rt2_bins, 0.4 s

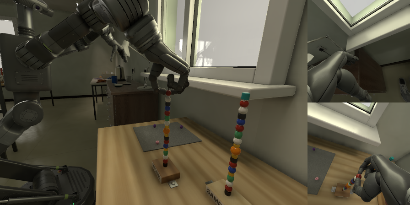R 271 -769 242, 13 18 -97, 81 -59 0, 3, tips 18 33 106, 19 59 108, 7 44 66, -10 42 59, -22 41 54. L 497 -86 362, 0 0 -100, -100 0 0, 96, tips 15 12 123, 21 -106 124, 4 -106 125, -13 -107 122, -28 -104 102. Camera -2 -1010 315, 65 72 -25, 74 -67 2

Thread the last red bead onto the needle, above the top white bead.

0 125 125 135 128 128 128 240 129 126 129 127 133 130 128 128 129 128 127 129 128 128 128 128 128 128 128 128 128 0 128 128 128 128 128 128 128 128 128 128 128 128 128 128 128
